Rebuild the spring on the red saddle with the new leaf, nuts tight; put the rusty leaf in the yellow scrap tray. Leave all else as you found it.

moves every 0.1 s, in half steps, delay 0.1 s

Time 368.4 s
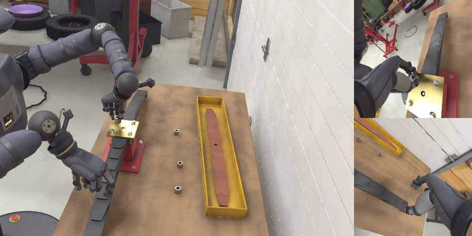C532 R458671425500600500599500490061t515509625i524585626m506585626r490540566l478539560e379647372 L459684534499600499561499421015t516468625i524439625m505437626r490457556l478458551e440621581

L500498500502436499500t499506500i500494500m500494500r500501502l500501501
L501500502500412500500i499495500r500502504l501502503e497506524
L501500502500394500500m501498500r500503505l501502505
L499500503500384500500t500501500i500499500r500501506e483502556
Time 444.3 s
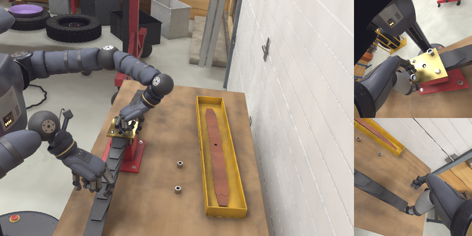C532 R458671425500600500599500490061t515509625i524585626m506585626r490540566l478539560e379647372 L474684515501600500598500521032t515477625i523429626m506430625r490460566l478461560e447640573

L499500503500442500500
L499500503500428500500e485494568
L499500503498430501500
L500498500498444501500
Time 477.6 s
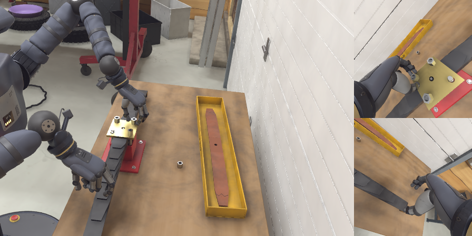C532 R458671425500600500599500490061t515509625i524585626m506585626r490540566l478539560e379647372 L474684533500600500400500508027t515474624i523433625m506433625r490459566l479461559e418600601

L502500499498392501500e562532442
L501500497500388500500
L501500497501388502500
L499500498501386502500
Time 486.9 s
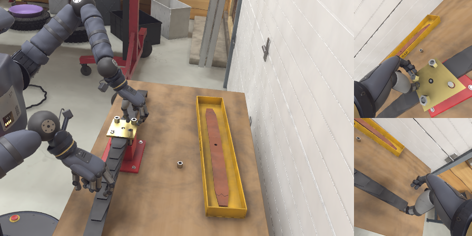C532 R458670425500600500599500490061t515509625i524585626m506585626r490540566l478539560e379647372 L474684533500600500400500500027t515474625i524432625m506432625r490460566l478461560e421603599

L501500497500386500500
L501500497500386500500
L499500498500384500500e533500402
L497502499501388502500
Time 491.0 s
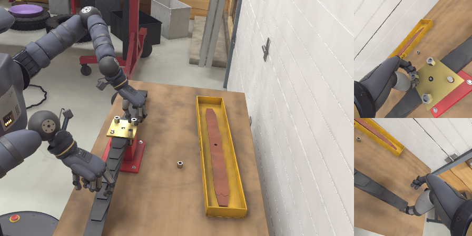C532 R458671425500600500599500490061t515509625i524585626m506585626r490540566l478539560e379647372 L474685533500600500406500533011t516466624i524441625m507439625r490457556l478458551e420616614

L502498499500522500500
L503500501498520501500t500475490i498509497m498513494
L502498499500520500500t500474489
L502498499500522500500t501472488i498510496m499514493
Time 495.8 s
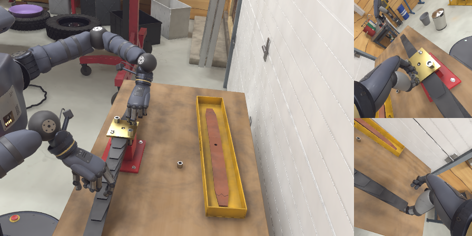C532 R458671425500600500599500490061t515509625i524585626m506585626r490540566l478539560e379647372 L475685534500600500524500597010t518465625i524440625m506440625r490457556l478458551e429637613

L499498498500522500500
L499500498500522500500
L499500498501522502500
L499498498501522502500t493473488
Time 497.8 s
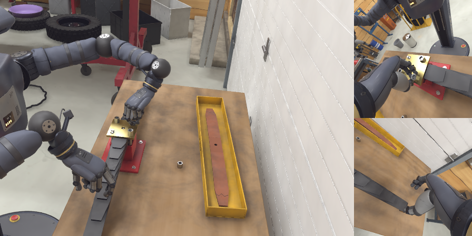C532 R458671425500600500599500490061t515509625i524585626m506585626r490540566l478539560e379647372 L475685532500600499575500566000t501454619i524441624m506445623r490457556l478458551e439639599

Li498512496
R500498504 Lt515483494m499509496
Lm499509496
hold
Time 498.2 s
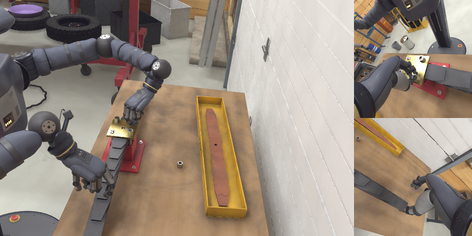C532 R458671425500600500599500490061t515509625i524585626m506585626r490540566l478539560e379647373 L475684532500600499577500564000t503454620i524441625m505445624r490457556l478458551e439639598

Lt513492498i498507498m500504498r500501502l500501501
Lt512509503i499496500m501493501r500502506l501501503
Lt511521504i500490500m501486501r500501506l501503506
Lt512523504i500489500m501486501r500501504l501502507
R496498502 Lt512518502m500491501r500500502
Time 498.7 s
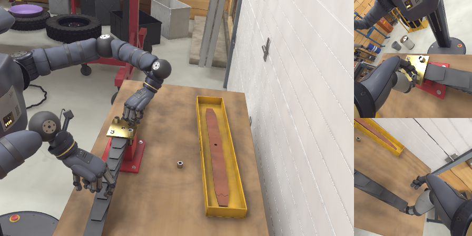C532 R458671425500600500600500490061t515509625i524585626m506585626r490540566l478539560e379647373 L475685533500600499577500564025t512472624i524433625m506433625r490459562l479461557e439639599

L499500503t505508501r500500502
Lt500501500r500500502l500500501
Lt498497500r500500502
Lr500500502
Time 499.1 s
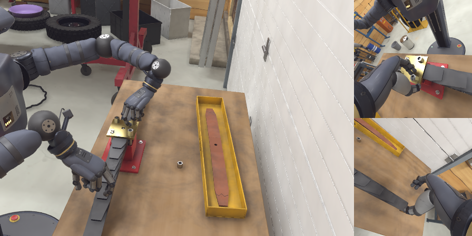C532 R458671425500600500600500490061t515509625i524585626m506585626r490540566l478539560e379647373 L475685533500600500577500564034t516478624i524429625m506430625r490459564l478461559e439639599

hold
L500500500500510500500r500501501
L502500499500530500500r500501501
L503500496500546500500e517496458
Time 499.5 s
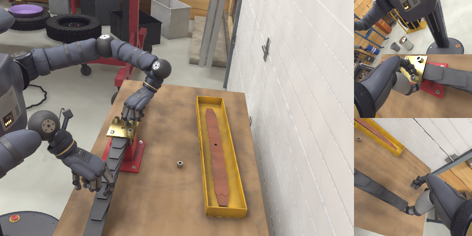C532 R458670425500600500599500490061t515509625i524585626m506585626r490540566l478539560e379647372 L475685533500600499583500556033t515477624i524429625m506430625r490460566l478461559e440639596

L501498497500552500500
L500496500501542502500
hold
L501500502502504499500
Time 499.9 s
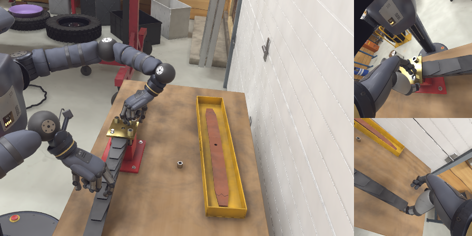C532 R458671425500600500599500490061t515509625i524585626m506585626r490540566l478539560e379647372 L475684533499600500595501531033t515477624i524429625m506430625r490460566l478461559e443639589

hold
hold
L499500498t500495500i500504500m500505500
hold
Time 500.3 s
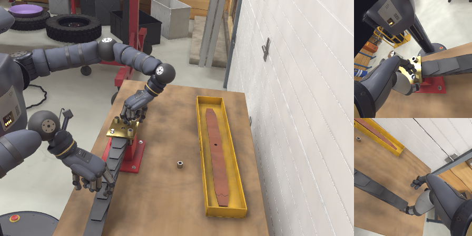C532 R458671425500600500599500490061t515509625i524585626m506585626r490540566l478539560e379647372 L475684533500600500595500531031t515476624i524430625m506430625r490460566l478461559e443639589

Lt500495500i500504500m500505500
Lt500496500i500504500m500505500
Lt499496500i500504500m500505500
Lt499496500i500504500m500505500
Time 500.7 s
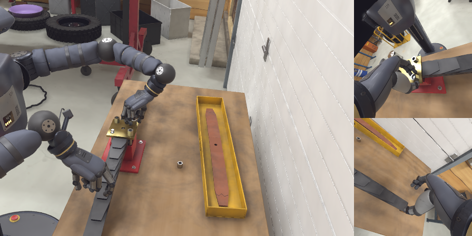C532 R458671425500600500599500490061t515509625i524585626m506585626r490540566l478539560e379647372 L475684533500600500595500531019t515470624i524435625m506437625r490460566l478461559e443639589

Lt500496500i500504500m500505500
Lt500501500i500504500m500500499
Lt500501500i500502500m500500499
Lt501487496i499504498m500507497r500500499l501500499
Lt502477492i498509496m499512495r500500497l501500497
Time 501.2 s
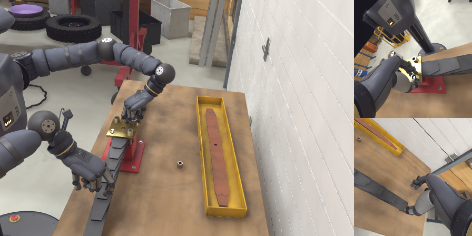C532 R458671425500600500599500490061t515509625i524585626m506585626r490540566l478539560e379647372 L475684533500600500595500531014t515468624i524439625m506439625r490460566l479461559e443639589

Lt502480493m499511496
L500500500500506500500t502478492i499510497m499512495r500500497l501500497
L500498500500518500500t502479492r500500497l501499497
L499498498500534500500r500500497
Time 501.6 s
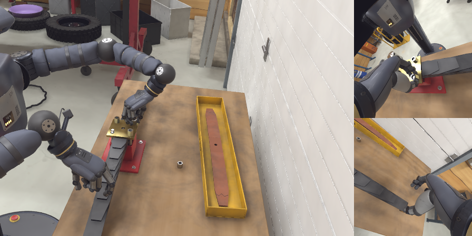C532 R458670425500600500599500490061t515509625i524585626m506585626r490540566l478539560e379647372 L475685533500600500597500526011t516467624i524440625m505440625r490460562l479461555e443639588

L499500498500552500500t501479492i498508497m500512495r500500497l500500498e508486462
L499500498500564500500r500500497l500500498e505462453
L500498500500566500500t498476490i498510496m500512494e499442449
L498498501500558500500t497473489i498513495m500512494r500499498l500499498e496448457
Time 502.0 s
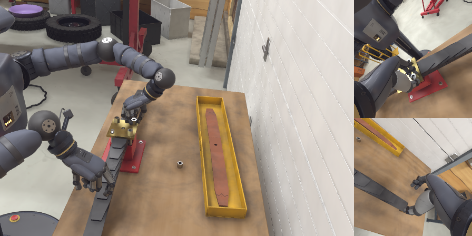C532 R458671425500600500599500490061t515509625i524585626m506585626r490540566l478539560e379647372 L475685533500600500599500484011t520466624i524438625m505442625r491460559l479460553e444632578

L499500503500544500500t496471487i497516494m500513493e494464471
L500500504500526500500m500511494l500499499
Lr499499499l500499499
Li498518494
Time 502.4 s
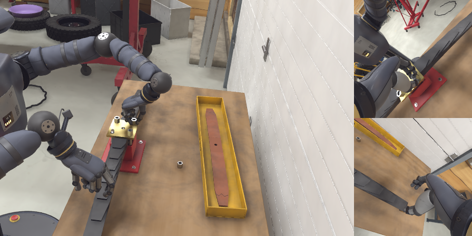C532 R458671425500600500599500490061t515509625i524585626m506585626r490540566l478539560e379647372 L475685532499600500593500463009t517465624i523437625m505445624r490459557l479459551e444628574

hold
Lt498472488i498518493m501510495r500499499l500499500
Lt498485495i499509497m501505498
Lt500499500i499500500m499500500r500501500l500501500
Lt500501500i500498500m499498500r500501501l500501500
Lt500502500i500497500m499497500
Lt501503500i500496500m500496500
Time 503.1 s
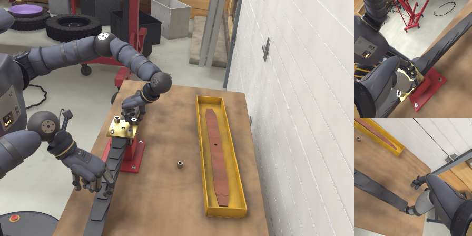C532 R458671425500600500600500490061t515509625i524585626m506585626r490540566l478539560e379647372 L475684533499600500593501463013t516468624i523436626m504443624r490459557l478459551e444628574

Lt500508500i500493500m500489500r500500502l501500501
Lt499509500i500495500m501487500l501501505
Lt498506500i501498500m502489500r500500504l501501504
L500500500500502500500m502496501r500501504l500501503
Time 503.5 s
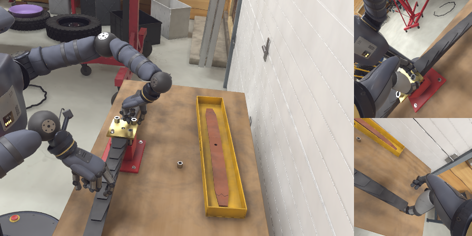C532 R458671425500600500600500490061t515509625i524585626m506585626r490540566l478539560e379647372 L475684533500600500593500463031t516476624i523429626m505431625r490459559l479460554e444628575

Lm501500501l501502503
Lr500500502
L499496498t500508500i500492500m500493500r500500502l501501502
L500490500t500515500i500485500m500486500r500500502e496488497
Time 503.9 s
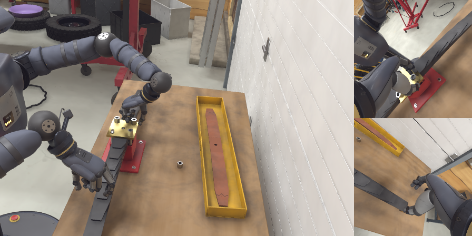C532 R458671425500600500600500490061t515509625i524585626m506585626r490540566l478539560e379647372 L475684533499600500593500462033t515477624i524430626m506429626r490460563l479462557e444628574

L500480500500498500500r500500502l500500501e492474493
L500466500t500508500r500500502e487462488
L504466498500486500500l500499501e489470488
L512476494500464500500e496490493
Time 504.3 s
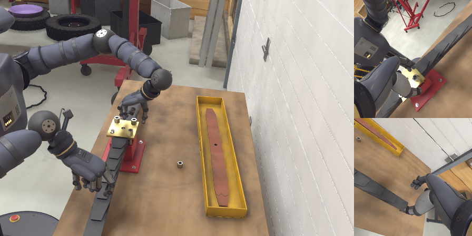C532 R458671425500600500599500490061t515509625i524585626m506585626r490540566l478539560e379647372 L475679533500600500593500464061t515491624i524415626m506415625r490460565l479462558e442621572

L524492490500436500500l500499501e504508498
L537498485500410500500e510528511
L552500478500394500500e512542519
L564500472499390498500e512546519
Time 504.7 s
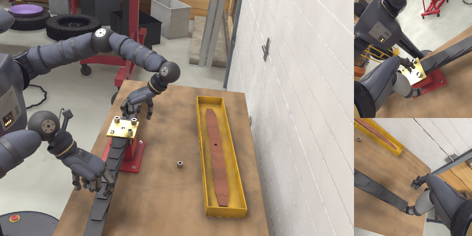C532 R458671425500600500599500490061t515509625i524585626m506585626r490540566l478539560e379647372 L481677530500600500599500515062t515492624i524415626m506415625r490460566l479461559e443626573

L572502470499390498500e508544521
L578504467500388500500e507540519
L581518466500388500500e502536526
L583540465499388498500e500526531
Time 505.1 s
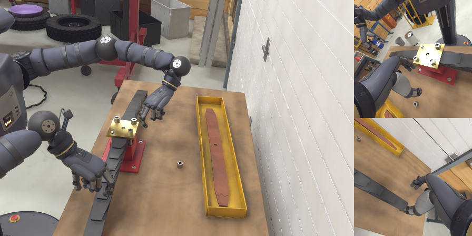C532 R458671425500600500599500490061t515509625i524585626m506585626r490540566l478539560e379647372 L497678523499600501557500582062t515492624i524415626m506415625r490460566l479461559e445635577

L579562466499388498500e496516536
L576578468501388497500e495510530
L564586472500392496500e496502522
L551584476500400496500e495488507
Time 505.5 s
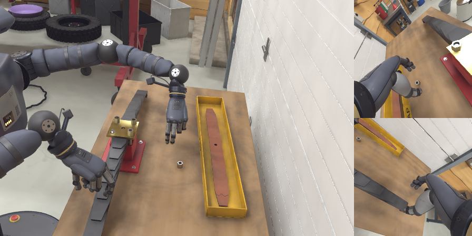C532 R458671425500600500599500490061t515509625i524585626m506585626r490540566l478539560e379647372 L513692516498600501478499598062t515492624i524415626m506415625r490460566l479461560e445637581

L536576482498412496500e497474486
L525562487498430496500e501478475
L516548492500452496500e504494478
L508530494501476497500e502506490
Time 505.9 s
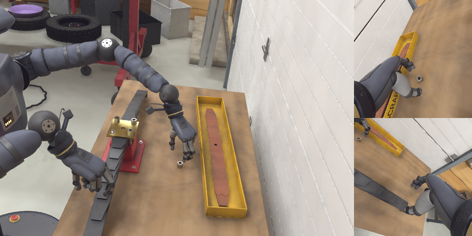C532 R458671425500600500599500490061t515509625i524585626m506585626r490540566l478539560e379647372 L521707513499600500428500569062t515492624i524415626m506415625r490460566l479461560e445635577

L502516499e503508496
L500504500e501506502
Le500500500
hold
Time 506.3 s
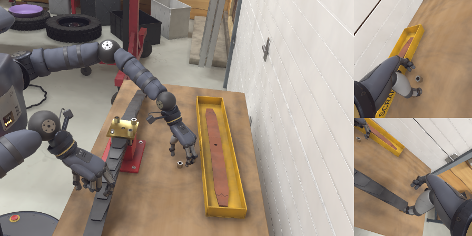C532 R458671425500600500600500490061t515509625i524585626m506585626r490540566l478539560e379647372 L521710513500600500424500564062t515492624i524415626m506415625r490460566l479461560e445636577

hold
L498502501t500494500i500505500m500506500
L497506499t500488500i500512500m500512500
L497512499t500488500m500512500
